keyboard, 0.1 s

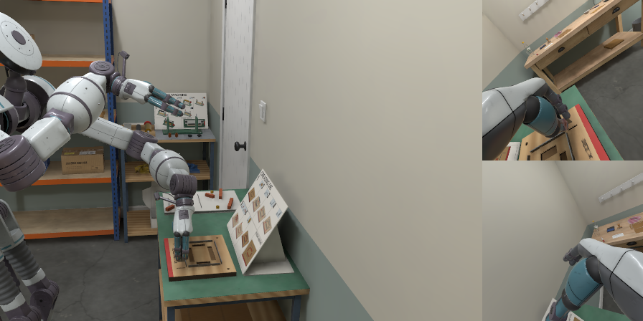R -209 294 1530, 84 43 32, 37 -2 -93, 119, tips 21 -14 152, 30 130 154, 6 130 155. L -185 835 1527, 2 100 -5, -20 5 98, 0, tips 21 -48 153, 34 -66 155, 9 -67 154. Base. Camera 1729, 1 30 95, 100 -3 0

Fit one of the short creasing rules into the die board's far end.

L> f1
